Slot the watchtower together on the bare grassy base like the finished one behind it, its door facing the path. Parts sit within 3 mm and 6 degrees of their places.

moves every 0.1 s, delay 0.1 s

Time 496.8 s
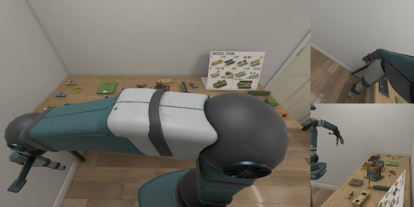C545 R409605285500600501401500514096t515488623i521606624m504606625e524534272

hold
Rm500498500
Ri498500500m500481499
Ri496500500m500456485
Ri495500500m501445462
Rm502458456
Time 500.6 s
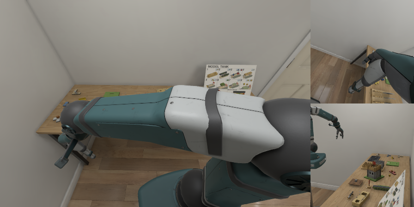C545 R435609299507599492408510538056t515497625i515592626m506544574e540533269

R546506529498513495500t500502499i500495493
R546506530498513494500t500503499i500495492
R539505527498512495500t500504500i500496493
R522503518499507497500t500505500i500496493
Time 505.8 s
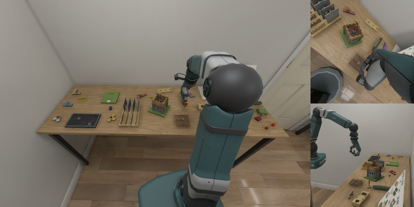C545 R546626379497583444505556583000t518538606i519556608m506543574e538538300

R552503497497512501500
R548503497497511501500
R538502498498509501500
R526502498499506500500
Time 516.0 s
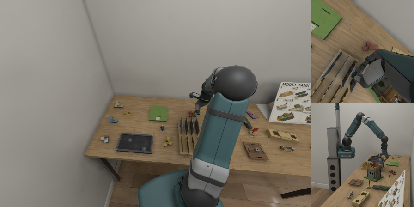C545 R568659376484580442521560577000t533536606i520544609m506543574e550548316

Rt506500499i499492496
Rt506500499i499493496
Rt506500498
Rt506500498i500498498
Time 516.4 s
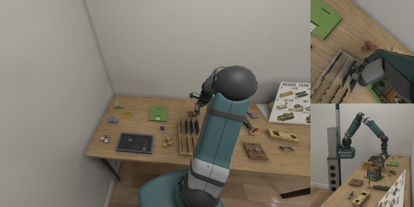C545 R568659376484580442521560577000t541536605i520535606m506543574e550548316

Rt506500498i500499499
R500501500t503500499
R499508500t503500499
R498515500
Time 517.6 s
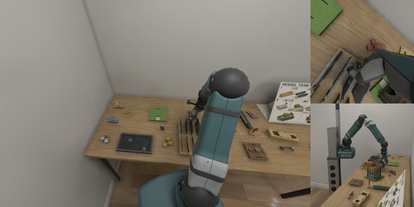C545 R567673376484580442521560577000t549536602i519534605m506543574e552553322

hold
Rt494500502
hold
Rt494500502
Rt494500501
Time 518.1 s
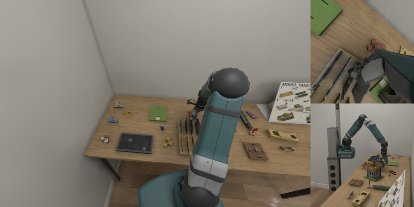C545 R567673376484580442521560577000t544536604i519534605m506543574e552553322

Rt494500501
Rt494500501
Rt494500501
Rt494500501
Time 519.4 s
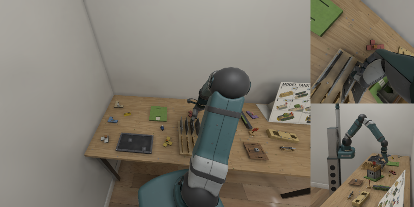C545 R567669376484580442521560577000t535536606i520534605m506543574e552552321

R496463502500498500500
R491458507500494500500
R480462514500487500500
R469470521500480500500
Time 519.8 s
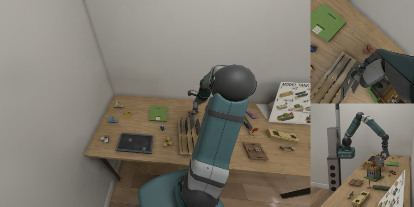C545 R564653378489580441515560579000t534536606i520535606m506543574e548546315

R461483527500475500500
R457495529500473500500
R456501529500473500500
R457502529500473500500
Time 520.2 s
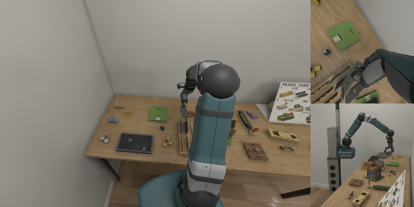C545 R547647390512580442485560579000t534536606i520535606m506543574e541548318

R457504528501472500500
R457506528501472500500
R457507528501472500500
R457509528501473500500
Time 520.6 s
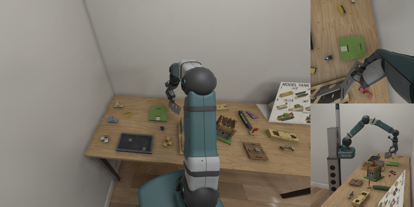C545 R529649403535581452453559565000t534536606i520535606m506543574e533555328

R458510527501473500500
R459510527501472500500
R459511526501473500500
R462514524501475500500
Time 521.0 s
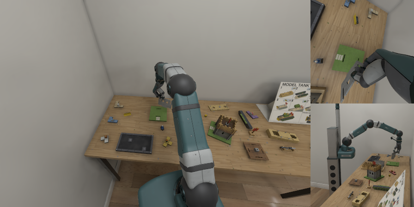C545 R511653416552581472430559541000t534536606i520535606m506543574e523567337

R473523517501482500500
R486531509500490500500
R495528504
R499520502
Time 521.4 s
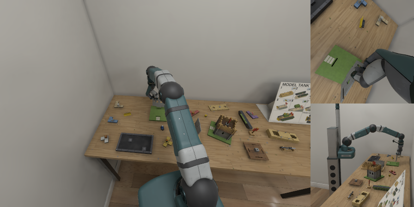C545 R501664423557580485423559523000t534536606i520535606m506543574e516580344

R500510500501500500500
hold
hold
hold
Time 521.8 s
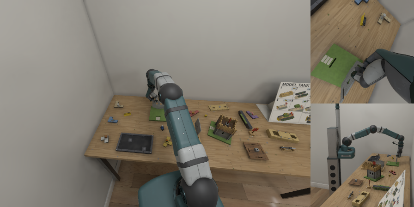C545 R501668423557581486423559523000t534536607i520535606m506543574e515582345

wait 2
R501501500501499500500
R502503501502498500500
R502503501502497500500
R501503501502497500500
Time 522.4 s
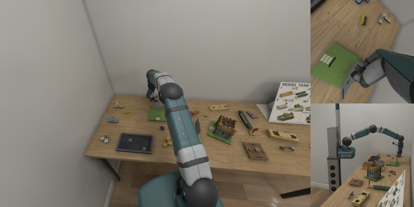C545 R501668424557581488422558523000t534536607i520535606m506543574e516581345

hold
hold
R501500500
hold
R500500500
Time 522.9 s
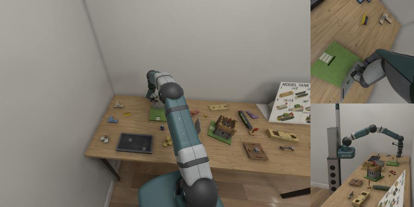C545 R502669424557581490422558522000t534536607i520535606m506543574e516581345

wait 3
R500501500
R499503501
R499505501
R500506500
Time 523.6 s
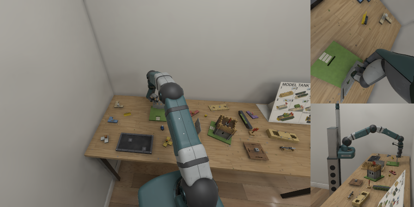C545 R501670424557581490422558522000t534536607i520535606m506543574e516581345

R501505499
R500504499
R500503500
R501503500
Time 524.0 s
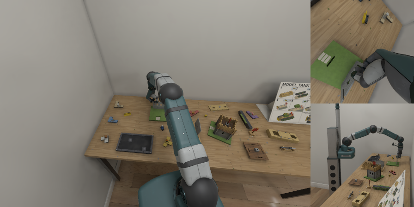C545 R501672424557581490422558522000t534536606i520535605m506543574e516582345

hold
hold
Rt503499499
Rt504499499
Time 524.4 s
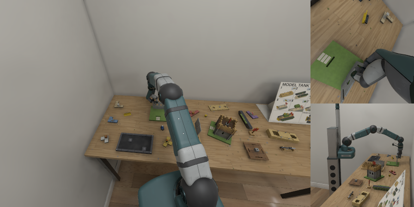C545 R501672424557581490422558522000t535536606i520535605m506543574e516582346

R502501500
Rt504500500
Rt504500499
R499500500t504500499
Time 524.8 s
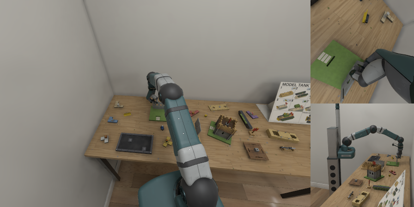C545 R501672424557581490422558522000t540536605i520535606m506543574e516582345

Rt504500498
Rt504500498
Rt505500499
Rt505500499
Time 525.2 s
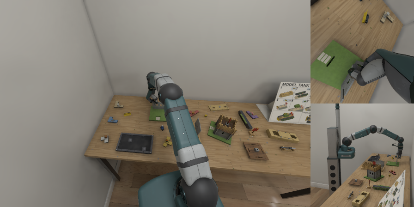C545 R501672424557581490422558522000t545536603i520535606m506543574e516582345

hold
hold
R501494501
R501486502
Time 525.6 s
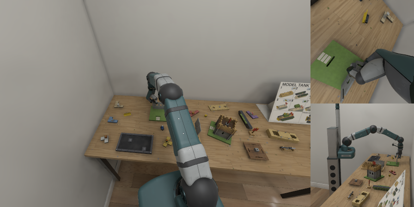C545 R501672424557581490422558522000t549536602i520535606m506543574e516582345

R502474500500501500500
R505467497500504500500
R514474488500513501500
R524486479499522501500
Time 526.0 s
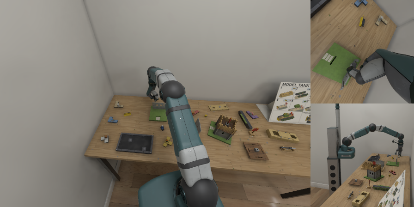C545 R503661423556582488423558526000t549536602i520535606m506543574e517578343

R529494475498527501500
R530498474498528501500
R530499474499528501500
R530499474499528501500
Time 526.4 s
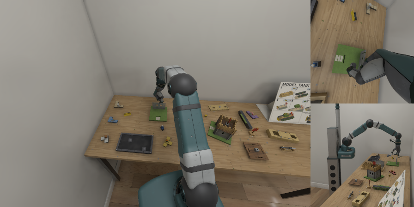C545 R515659411546582465438557554000t549536602i520535606m506543574e524566337

R531499473498527501500
R531499473498527501500
R531499473499528501500
R531499473499528501500
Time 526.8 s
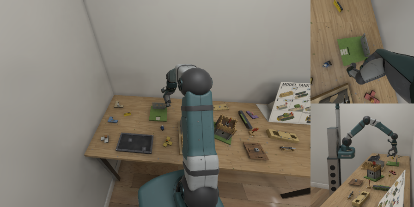C545 R528658398526582448466558574000t549536602i520535606m506543574e531557329

R531499473498527500500
R531499473498527500500
R531500472499527500500
R530502473499526500500
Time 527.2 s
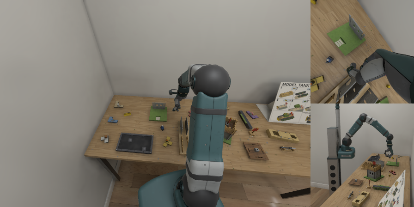C545 R541658386501581441499559581000t549536602i520535606m506543574e538550321

R523511479499520500500
R515520486499513500500
R507525493499507500500
R502525498
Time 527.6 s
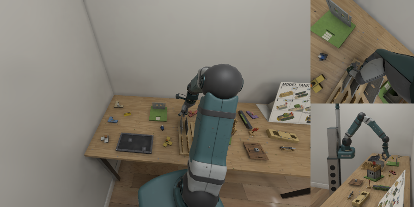C545 R549664378485580442520560577000t549536602i520535606m506543574e543547317

R500522500
R499516501
R499508500
hold
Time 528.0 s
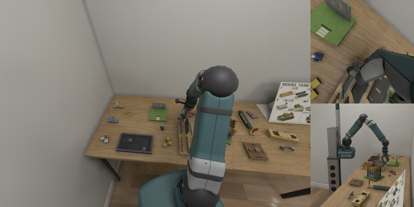C545 R549672378484580442521560577000t549536602i520535606m506543574e544551322

R500500500
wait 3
Rt495500501
hold
Rt495500501
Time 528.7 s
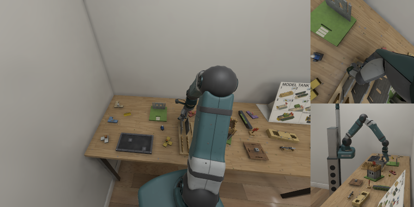C545 R549673378484580442521560577000t548536603i520535606m506543574e544551323

Rt496500501
Rt496500501
Rt496500501
Rt496500501
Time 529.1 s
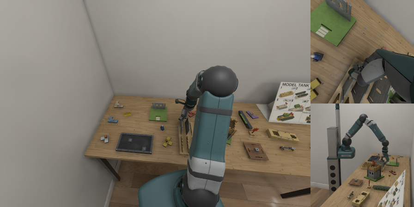C545 R549673378484580442521560577000t542536604i520535606m506543574e544551323

Rt496500501
Rt496500501
Rt496500501
Rt496500501i500501500
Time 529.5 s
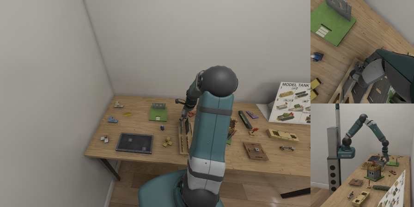C545 R549673378484580442521560577000t538536605i520535606m506543574e544551323

Rt496501501
Rt496501500
Rt496501500
R500499500
R500496500
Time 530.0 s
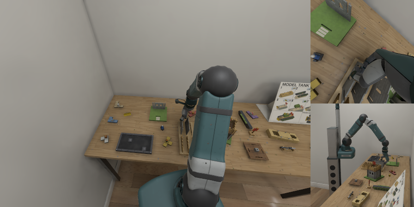C545 R549672378484580442521560577000t535536606i520536606m506543574e544551323

R500491500
R500483500
R499476500500499500500
R494469502500495500500
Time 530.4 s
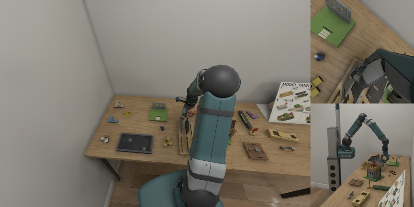C545 R549667378484580442521560577000t535536606i520536606m506543574e544550320

R488467506500490500500
R479477511500483500500
R472491514500477500500
R468498516500474500500
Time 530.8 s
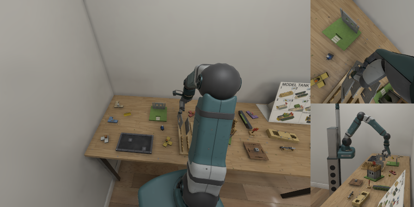C545 R543656381496580441505559580000t535536606i520537606m506543574e540546316

R468500516500474500500
R468500514500474500500
R468500514500474500500
R468500514501474500500
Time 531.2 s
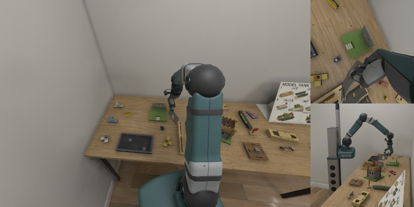C545 R529655388521580444473560575000t535536606i520537606m506543574e534549321

R469500514501474500500
R469500514501474500500
R469500514501474500500
R469500513500474500500
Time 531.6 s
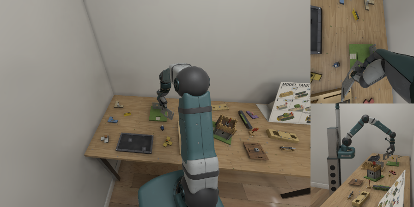C545 R516655395541581458445559559000t535536606i520537606m506543574e527553325

R469500513500474500500
R470502513501474500500
R472506512501476500500
R480517509501483500500
